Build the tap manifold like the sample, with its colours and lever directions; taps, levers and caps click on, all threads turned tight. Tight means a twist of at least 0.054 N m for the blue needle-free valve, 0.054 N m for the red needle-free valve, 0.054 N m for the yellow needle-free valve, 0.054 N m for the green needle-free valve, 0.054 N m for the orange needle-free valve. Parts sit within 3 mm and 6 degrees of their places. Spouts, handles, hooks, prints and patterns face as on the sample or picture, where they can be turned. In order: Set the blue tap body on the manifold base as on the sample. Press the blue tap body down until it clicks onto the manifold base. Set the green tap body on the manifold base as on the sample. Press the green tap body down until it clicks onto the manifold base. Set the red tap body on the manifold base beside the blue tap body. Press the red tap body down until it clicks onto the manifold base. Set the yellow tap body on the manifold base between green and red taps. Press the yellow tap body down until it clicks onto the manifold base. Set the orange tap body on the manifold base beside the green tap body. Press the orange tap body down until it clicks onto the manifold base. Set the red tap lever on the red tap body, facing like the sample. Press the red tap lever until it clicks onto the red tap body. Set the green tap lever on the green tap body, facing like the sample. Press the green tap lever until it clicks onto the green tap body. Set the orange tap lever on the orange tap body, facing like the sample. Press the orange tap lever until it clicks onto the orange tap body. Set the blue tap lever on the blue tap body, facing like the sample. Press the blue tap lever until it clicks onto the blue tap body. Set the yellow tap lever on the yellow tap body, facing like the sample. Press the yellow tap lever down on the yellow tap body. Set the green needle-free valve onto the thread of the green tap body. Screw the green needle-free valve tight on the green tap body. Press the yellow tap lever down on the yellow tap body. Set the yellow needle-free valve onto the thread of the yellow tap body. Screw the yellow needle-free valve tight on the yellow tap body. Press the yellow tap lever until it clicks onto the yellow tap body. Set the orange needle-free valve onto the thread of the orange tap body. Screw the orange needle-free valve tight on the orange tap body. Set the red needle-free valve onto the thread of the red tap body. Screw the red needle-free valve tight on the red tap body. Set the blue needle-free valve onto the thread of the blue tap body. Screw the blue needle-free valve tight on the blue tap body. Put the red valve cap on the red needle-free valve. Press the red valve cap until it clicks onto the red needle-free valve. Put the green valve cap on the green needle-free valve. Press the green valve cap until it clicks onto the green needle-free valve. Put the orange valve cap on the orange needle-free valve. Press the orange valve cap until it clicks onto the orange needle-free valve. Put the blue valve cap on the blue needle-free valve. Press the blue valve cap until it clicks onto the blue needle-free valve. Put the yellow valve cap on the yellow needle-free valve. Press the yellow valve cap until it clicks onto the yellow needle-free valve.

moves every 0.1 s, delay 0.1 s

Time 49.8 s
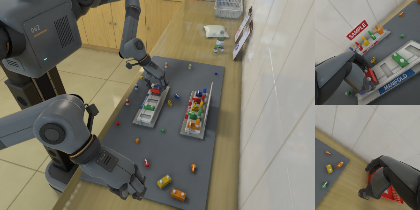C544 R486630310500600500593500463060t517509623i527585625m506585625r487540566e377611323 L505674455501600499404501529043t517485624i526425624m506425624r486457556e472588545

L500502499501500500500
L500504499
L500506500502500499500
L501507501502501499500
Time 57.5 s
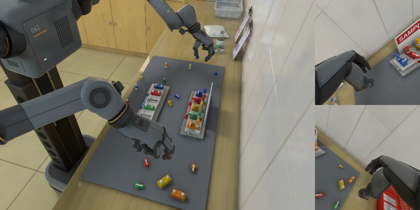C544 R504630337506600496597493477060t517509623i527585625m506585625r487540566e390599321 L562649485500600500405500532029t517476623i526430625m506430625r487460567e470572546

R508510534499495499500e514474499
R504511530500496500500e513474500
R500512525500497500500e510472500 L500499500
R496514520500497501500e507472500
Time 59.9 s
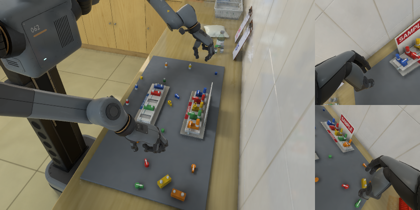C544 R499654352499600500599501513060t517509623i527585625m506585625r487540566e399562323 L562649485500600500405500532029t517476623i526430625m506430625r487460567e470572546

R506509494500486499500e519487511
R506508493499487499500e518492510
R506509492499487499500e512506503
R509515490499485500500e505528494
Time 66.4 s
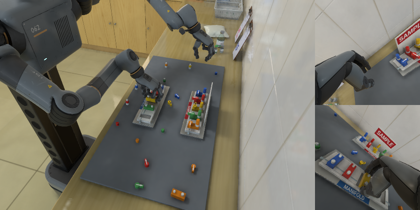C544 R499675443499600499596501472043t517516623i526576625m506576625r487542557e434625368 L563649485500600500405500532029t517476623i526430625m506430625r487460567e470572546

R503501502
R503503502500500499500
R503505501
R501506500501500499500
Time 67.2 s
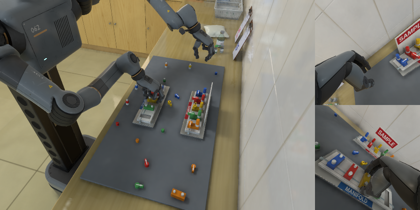C544 R500678444500600499596499472043t517516623i526576625m506576625r487542557e434626369 L562649485500600500405500532029t517476623i526430625m506430625r487460567e470572546

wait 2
Rt501508499i500496499m500496499r500501500
Rt500503500i500499500m500499500
Rt500499500i500501500m500501500r500499500
Rt500499500i500501500m500501500r500499500
Rt500498500i500502500m500502500
Rt500498500i500503500m500502500
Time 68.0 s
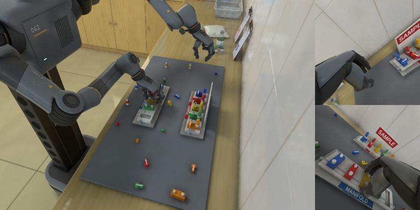C544 R500679444501600499596499472047t517514624i526578625m506578625r487542557e434626369 L562649485500600500405500532029t517476623i526430625m506430625r487460567e470572546

Rt500497500i500503500m500503500
Rt500498500i500503500r500499503
R500499500m500503500r500499505
R500495500t500498500i500502500m500503500r500499505
R500490500m500502500r500499506
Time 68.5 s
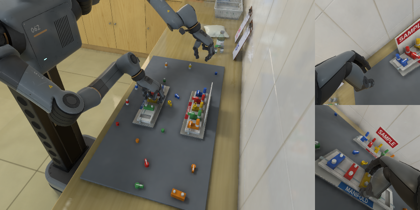C544 R500679444500600499596499472053t517512624i527581625m506581625r487541560e434626369 L563649485500600500405500532029t517476623i526430625m506430625r487460567e470572546

R501486499r500500505
R503485499
R508490497
R513496495e506493500
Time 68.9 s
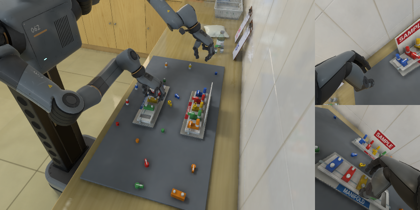C544 R501674444501600499596499472056t516510624i527583625m506583625r487540566e434625369 L562649485500600500405500532029t517476623i526430625m506430625r487460567e470572546

R517499494
R516500495500500499500
R511504497
R505508498
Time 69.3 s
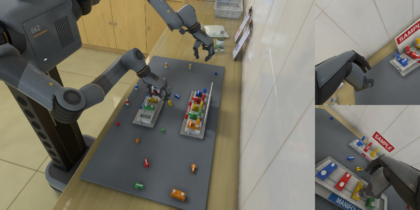C544 R507673442501600499596499472056t516510624i527583625m506583625r487541566e436622369 L563649485500600500405500532029t517476623i526430625m506430625r487460567e470572546

R501510498
R499510498
R498509498
R498512497
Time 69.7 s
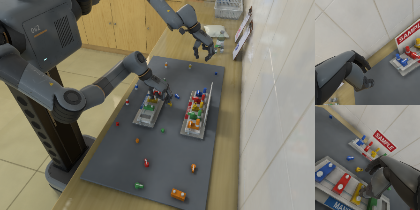C544 R509676441501600499596498472057t516510623i527583625m506583625r487541566e436623370 L562649485500600500405500532029t517476623i526430625m506430625r487460567e470572546

R498515497t500501500
R498516497
R498516497
Rt500500501
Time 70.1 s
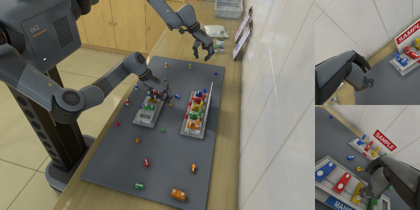C544 R509676441501600501596500472055t517511623i527583625m506583625r487541566e436623369 L562648486500600500405500532029t517476623i526430625m506430625r487460567e470572546

hold
hold
R498511498t499497501i500503500m500502500
R499506498
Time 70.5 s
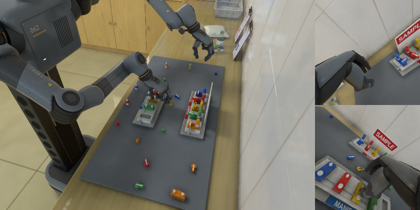C544 R508676441500600501596501472055t517511623i527583625m506583625r487541566e436624369 L562649485500600500405500532029t517476623i526430625m506430625r487460567e470572546

R501496496t499495501i500502500
R502487491e502492492
R504481477t499496500
R505483462499501499500t500500499
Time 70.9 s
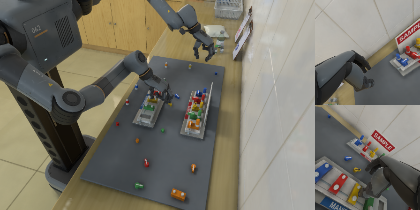C544 R509673438501600499596499472061t517507624i527585625m506585625r487541566e436622368 L563649486500600500405500532029t517476623i526430625m506430625r487460567e470572546

R506489451500502500500t500501499
R507493446e484491465
R507495444500501500500t500501500e482489465
R507496444500502500500e481490469
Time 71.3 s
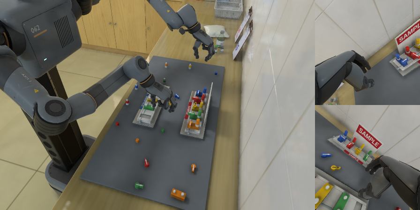C544 R512668416501600499595499470060t517508624i527585625m506585625r487541566e431619354 L563649485500600500405500532029t517476623i526430625m506430625r487460567e470572546

R506498444e481491472
R506498444500502500500e481490475
R507500444e482490478
R507501444500501500500
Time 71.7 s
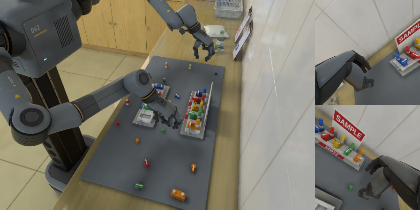C544 R515667392501600500595499467060t517508624i527585625m506585625r487541566e423614342 L562649485500600500405500532029t517476623i526430625m506430625r487460567e470572546

R506503444500502500500
R506504445
R507506445499502500500
R507507444e490491490
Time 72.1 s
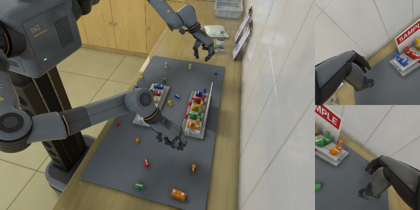C544 R519669368500600500594500466060t517508624i527585625m506585625r487541566e415611334 L562649485500600500405500532029t517476623i526430625m506430625r487460567e470572546

R507508444500502500500e492492492
R506508445e494494494
R506510447500501499500e496497497
R506510451500502499500e499498499
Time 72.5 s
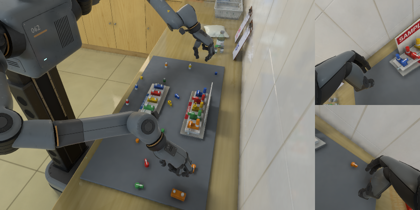C544 R522673344500600500593500464060t517508624i527585625m506585625r487541566e412608331 L563649485500600500405500532029t517476623i526430625m506430625r487460567e470572546

R504508464
R502505478
R501501490
R500500497
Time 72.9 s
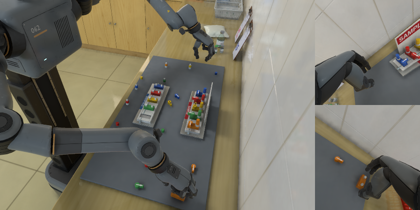C544 R524676331500600500593500462060t517508624i527585625m506585625r487541566e412607331 L563649485500600500405500532029t517476623i526430625m506430625r487460567e470572546

hold
hold
R502503500
R503506500499500500500
R503509500
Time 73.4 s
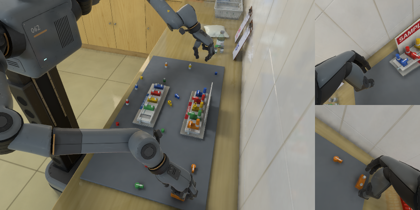C544 R524676330500600500593500462060t517508624i527585625m506585625r487541566e412608331 L562649485500600500405500532029t517476623i526430625m506430625r487460567e470572546

R502512500
R501513500
R500513500t500502500i500498500m500497500
R500510500t500504500i500496500m500495500
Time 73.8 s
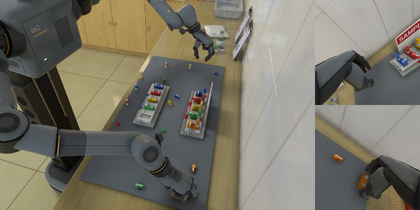C544 R525681330500600499593500462060t517508624i527585625m506585625r487541566e414610333 L563649485500600500405500532029t517476623i526430625m506430625r487460567e470572546

R500506500t500504500m500495500
Rt500504500i500496500m500495500
R499501500t500504500i500495500m500495500
Rt500504500i500495500m500495500
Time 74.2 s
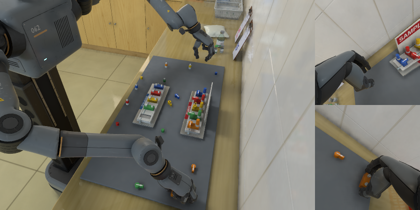C544 R525684330500600499593500462051t517512624i527581625m506579625r487541566e414612334 L563649485500600500405500532029t517476623i526430625m506430625r487460567e470572546

R500500500t500504500i500495500m500495500
R500499500t500499500i499494500m500500499
R500496501t500502500i500499500m500499500
R499491502500498500500t500507499i500498499m500497499r500500499
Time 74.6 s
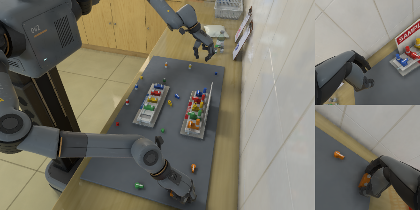C544 R525684330500600499593500462045t517514624i526576625m506576625r487541566e414612334 L563649485500600500405500532029t517476623i526430625m506430625r487460567e470572546

R497485510500489500500t501512499i500497499m500495499r500500497
R493481518500480500500t501512499i500495499
R489482529500469500500i500494500m500494499r500500497
R486486537500460500500r500500497e494476488
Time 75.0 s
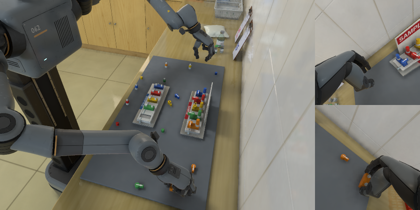C544 R524679334500600499597500477044t517515624i526576625m506575624r487541564e412608331 L563649485500600500405500532029t517476623i526430625m506430625r487460567e470572546

R486488540500457500500i500494499
R486489541501456500500r500500497
R485491542501455501500
R485492542500455501500r500501497
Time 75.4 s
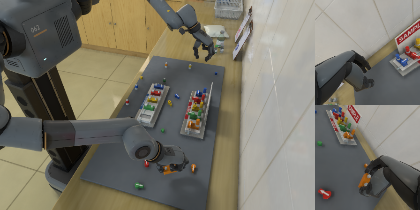C544 R517673351500600498592500538043t517515624i526575625m506575625r487541561e410599327 L562649485500600500405500532029t517476623i526430625m506430625r487460567e470572546

R486493543500455501500
R485495543501455501500
R485497544501455501500r500501498
R485498543500455501500e527505520
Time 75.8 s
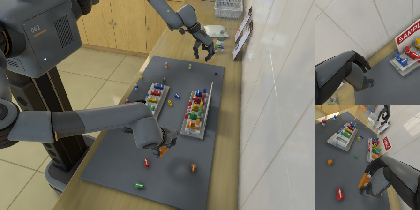C544 R510671369501600498548501587043t517515624i526575625m506575625r487542558e416600331 L562649485500600500405500532029t517476623i526430625m506430625r487460567e470572546

R485499543500454501500e530502524
R485500543500455501500e531503528
R484501544500455501500e530503531
R484502543500455501500e530502534
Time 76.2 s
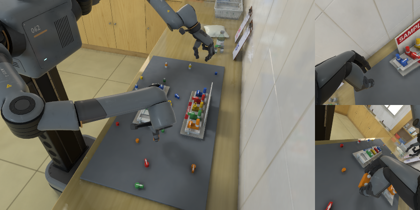C544 R504670386501600499483501599043t517515624i526575625m506575625r486542556e428602340 L563649485500600500405500532029t517476623i526430625m506430625r487460567e470572546

R484503542500455501500e528502537
R484505542500456500500e525502538
R485506541500457500500e523501540
R486506538499460500500e519501539
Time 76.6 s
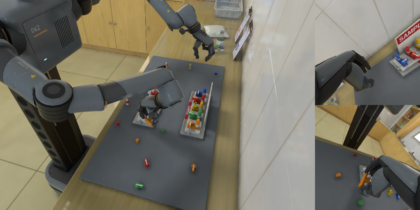C544 R496672405501600499425501566043t517515624i526575625m506575625r486542556e439603355 L563649485500600500405500532029t517476623i526430625m506430625r487460567e470572546

R489505528499471500500e513501530
R493503517500482500500
R497501507500492500500
hold
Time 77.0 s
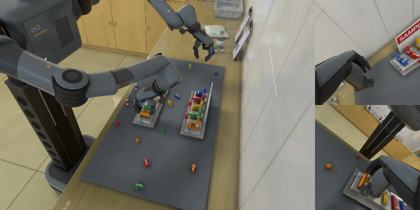C544 R492674417501600499404501527043t517515624i526575625m506575625r486542556e445603368 L563649486500600500405500532029t517476623i526430625m506430625r487460567e470572546

R500500499500500500500
hold
R500500500
R500502500501500500500
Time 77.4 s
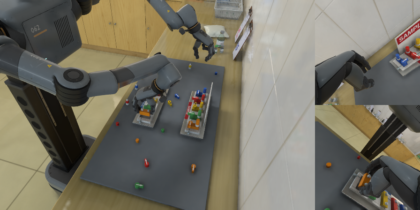C544 R492674417501600499403501524043t517515624i526575625m506575625r486542556e445603369 L563649485500600500405500532029t517476623i526430625m506430625r487460567e470572546

R500505499
R500508499
R500509500501499499500
R499508500
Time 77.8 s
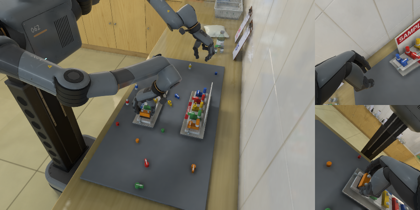C544 R492676417500600500403501524043t517515624i526575625m506575625r486542556e445605369 L562649485500600500405500532029t517476623i526430625m506430625r487460567e470572546

R499507500
R499505500
R500504500
hold
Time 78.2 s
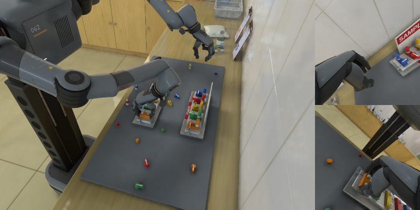C544 R491679417501600501403501523043t517515624i526575625m506575625r486542556e445606370 L562649485500600500405500532029t517476623i526430625m506430625r487460567e470572546

hold
Rt501509499i500496500m500496499
Rt500503500i500499500m500498500
Rt500499500i500501500m500501500
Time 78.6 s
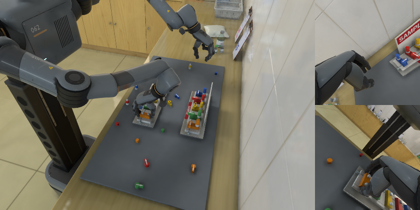C544 R492679417501600501403501523044t517515624i526576625m506575625r486542556e445606370 L562649485500600500405500532029t517476623i526430625m506430625r487460567e470572546

Rt500499500i500501500m500501500
Rt500498500i500502500m500502500
Rt500498500i500502500m500503500
Rt500497500i500503500m500503500
Rt500499500i500503500m500504500r500499503
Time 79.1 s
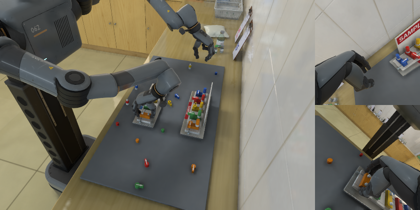C544 R492679417501600501403501523049t517512624i526578625m506578625r486542556e445606370 L563649485500600500405500532029t517476623i526430625m506430625r487460567e470572546

Rt500499500i500503500m500503500r500498506
R500496500t500499500i500503500m500503500r500498507
R499491500m500502500r500499506
R499486500r500500504
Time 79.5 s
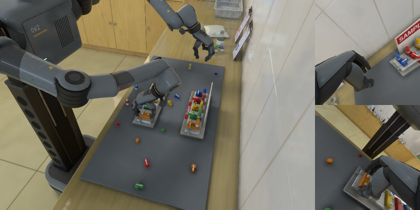C544 R492678417501600501403501524055t517511624i527582625m506582625r487540563e445606370 L563649485500600500405500532029t517476623i526430625m506430625r487460567e470572546

R497485501r500500503
R492490502500500501500
R487496504499500501500
R484499506499499501500e498498492
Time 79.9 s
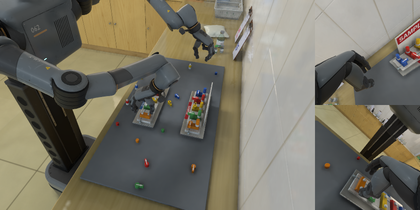C544 R489673418501600500403501523056t517510624i527583625m506583625r487540566e444604367 L563649485500600500405500532029t517476623i526430625m506430625r487460567e470572546

R484501505499499501500
R489505503
R495508502
R499510501
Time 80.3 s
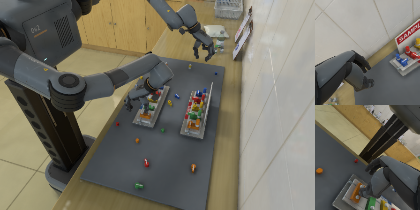C544 R484675419500600499403500522056t517510624i527583625m506583625r487540566e443604364 L562649485500600500405500532029t517476623i526430625m506430625r487460567e470572546

R501510501
R501510502
R500513502
R501515502
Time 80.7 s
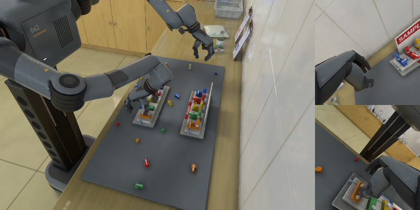C544 R484677420502600498403502523056t518510624i527583625m506583625r487540566e443606365 L562648486500600500405500532029t517476623i526430625m506430625r487460567e470572546

R501516501t498500500
R502516500t496500500
Rt495499500
hold
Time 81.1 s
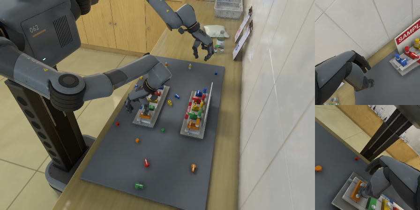C544 R484677421504600497403505523054t520512623i527583625m506583625r487540566e443606365 L562648485500600500405501532029t517476623i526430625m506430625r487460567e470572546

Rt494498501
R500514500t495502501i500497500m500497500 L503501500
R500511499502499505500t497508501i499492500m500491500 L505497504
R499506498t497511501i499488500m500488500 L507491508500498500500
R498497497502501505500t498504500i500496500m500496500 L511481517500496500500
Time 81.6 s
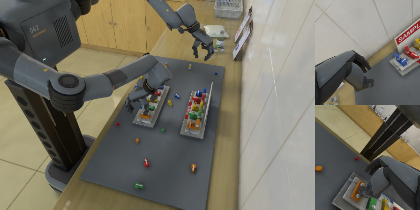C544 R484677420505600497403505523050t519513623i527579625m506579625r487540566e443606365 L562648486500600500405500532029t517476623i526430625m506430625r487460567e470572546

R498488494502505504500t499506499i500499499m500499499 L513472526500495500500
R500484485501516503500t501510498i500497499m500497499r500500497e493494481 L513466531500494500500
R502485477501528502500t501511498i500495499e486493470 L511468530500494500500
R504491470501536501500t500509499m500496499r500500497e478496462 L509477522501496500500
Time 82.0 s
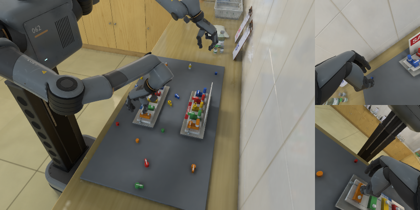C544 R484673417501600498406502533036t517520623i526573624m506573624r487540566e442604360 L567637497500600499403500525029t517476623i526430625m506430625r487460567e467568548

R507496465501541500500t499499501i500499501m500499501r500500503e471500459 L507487514501497500500
R507499463500544500500t499497501i500501501m500500501r500500503e466500459
R506500464500544500500t500502500i500498500m500498500r500500501e464498462
R506501465500543500500t500499501i500499500m500499500r500500501e463498467 L499500501
